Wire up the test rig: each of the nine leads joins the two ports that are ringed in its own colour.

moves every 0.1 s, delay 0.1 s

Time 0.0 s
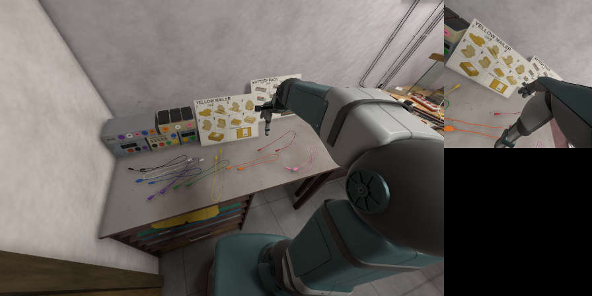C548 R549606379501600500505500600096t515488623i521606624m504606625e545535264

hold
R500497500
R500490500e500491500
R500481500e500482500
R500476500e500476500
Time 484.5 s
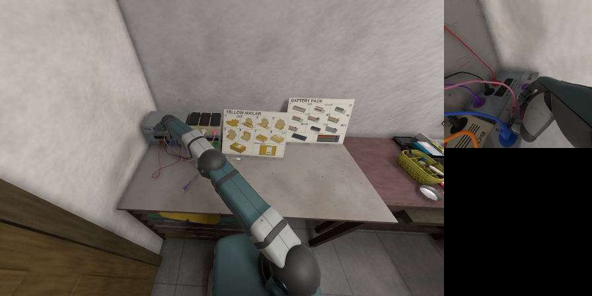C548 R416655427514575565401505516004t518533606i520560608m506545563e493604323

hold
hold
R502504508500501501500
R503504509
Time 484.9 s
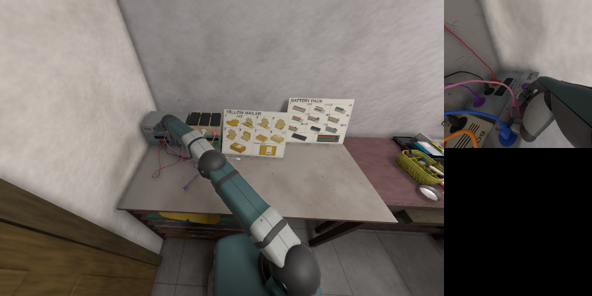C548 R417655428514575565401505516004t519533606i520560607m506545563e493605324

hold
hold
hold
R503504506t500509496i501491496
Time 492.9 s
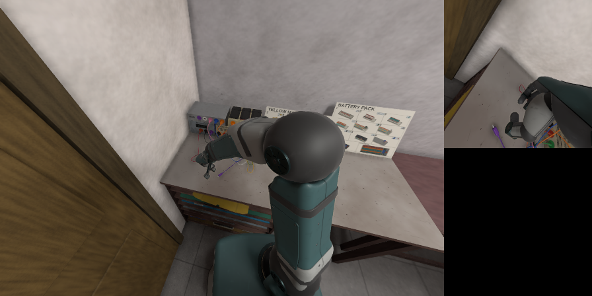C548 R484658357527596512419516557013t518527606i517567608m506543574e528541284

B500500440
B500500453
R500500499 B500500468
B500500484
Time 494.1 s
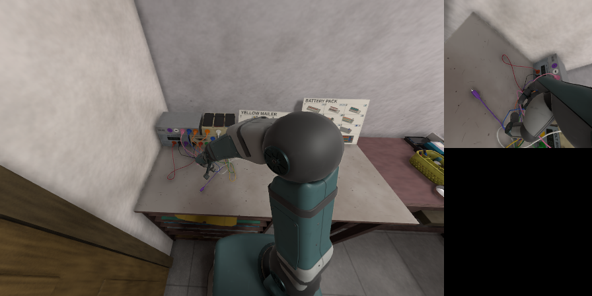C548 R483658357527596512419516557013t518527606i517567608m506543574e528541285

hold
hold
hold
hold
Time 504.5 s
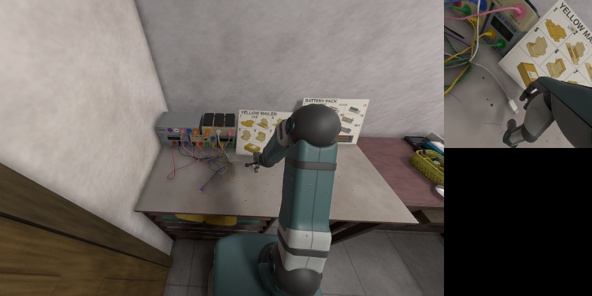C548 R550685380500600500507500600027t516517608i516575608m506543574e549554311

R504497508500501500500t501505499i501495500
R505499507
R505500507500501500500i500498500
R505500507
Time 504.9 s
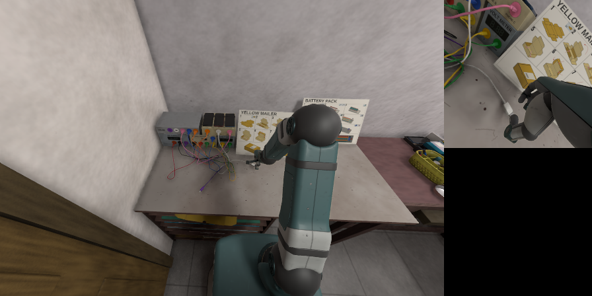C548 R552684383500600500508500600018t517523606i517569608m506543574e550554311

R504500506500501500500t500502500
R503500504i500497499m500500499
Ri500499500m500501500
R501500500m500501500
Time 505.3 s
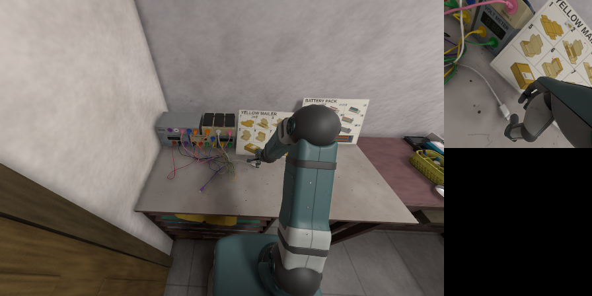C548 R554684386500600500510500600016t517525606i517568607m506543574e550555312

Ri500501500m500500501
R500501500500501501500i500501500
R498502500501504503500
R496504501502509507500
R494510501502514511500
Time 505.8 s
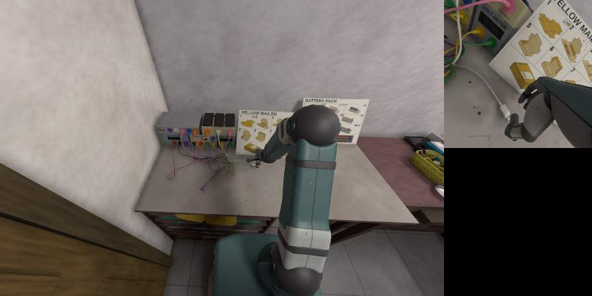C548 R553684386497600501513500599016t517525606i517568607m506544575e550555312

R493515501503516513500
R495519500502512509500
R498519500501505504500t500505500i500495500
R500514500
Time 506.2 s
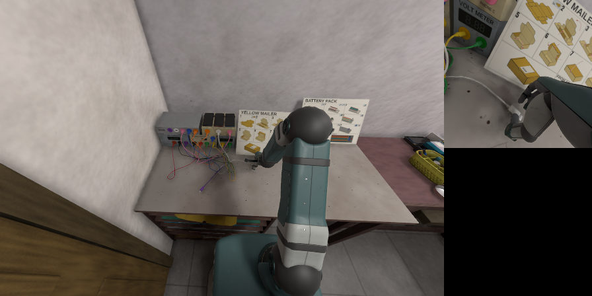C548 R550690386484598505531500595016t517525606i517568608m506544575e550559316

R501507500500500500500
Ri501495500
Ri500495500
R501501500t500502500
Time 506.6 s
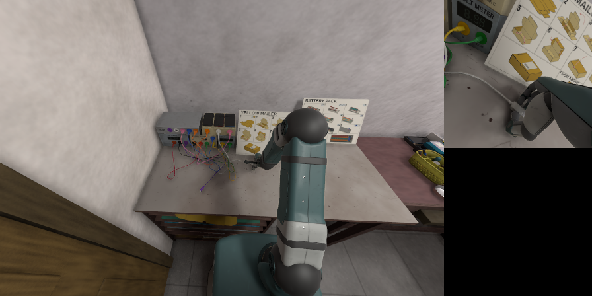C548 R551693386483598506531500595008t517530606i518562608m506544575e551561319

Rt500503500i500495500
R501501499t500499500i500499500
Rt500502499i500497498m500500498
Rt501504498i501495497m500500497
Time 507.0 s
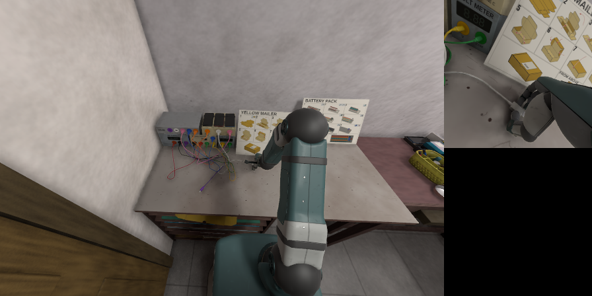C548 R551693386484598506531500595006t517531606i518560608m506544575e551561319

Rt501506498m500500497
R501501500500500500500t500506498i501493498m500500497
R508500497500499498500i501493497m500500497
R517499494499498496500m500500497
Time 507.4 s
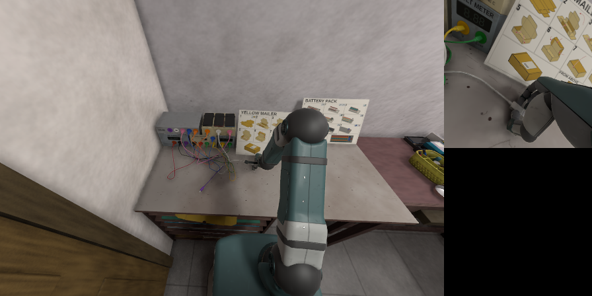C548 R551693386484599506531500595004t518532606i518559608m506544571e551561319

R527498490498497493500m500500497
R534497489498495491500t500504498i501494497m500500497
R538498488498495490500t500502498i501496498m500500497
R539499489498494489500t500503498i501495498m500500497
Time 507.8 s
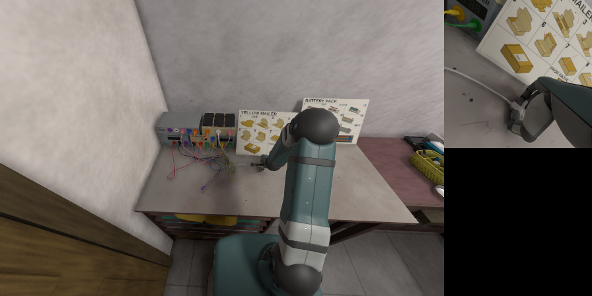C548 R563692382494600503526499597004t518532606i518559608m506544567e555560317

R539499490498494489500i501494497m500500497
R539499490498494489500t500504498
R539500490498495489500t500505497i501493496m500501498
R539501490498495490500
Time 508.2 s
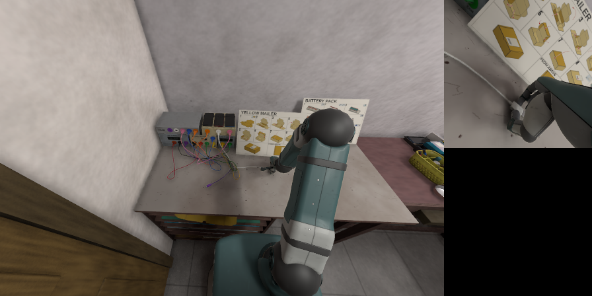C548 R578692377509600500518498598004t518532606i518560608m506544564e561559315

R534501491498496491500
R526501493499497493500
R515501496t500504498i501494497
Rt500502498i501496498
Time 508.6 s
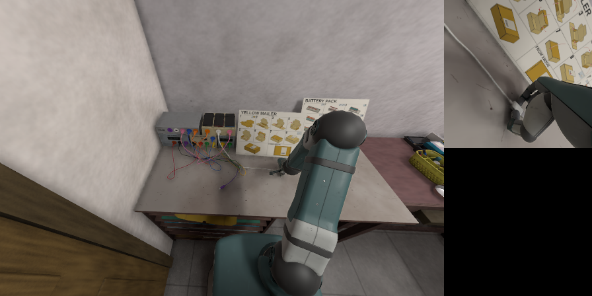C548 R591692374520598499512499599005t518532606i518560608m506545563e567560313

Rt500501499m500500501
R501500500m500500502
hold
R501500500m500500502
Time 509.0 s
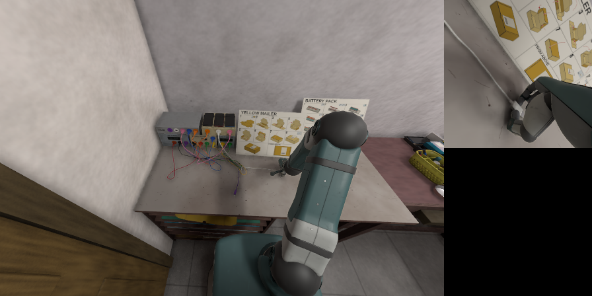C548 R591692374520598499513499599005t518532606i518560608m506545564e568560313

hold
R501500500
R501500500
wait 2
R499500500500495496500i500497499m500499501
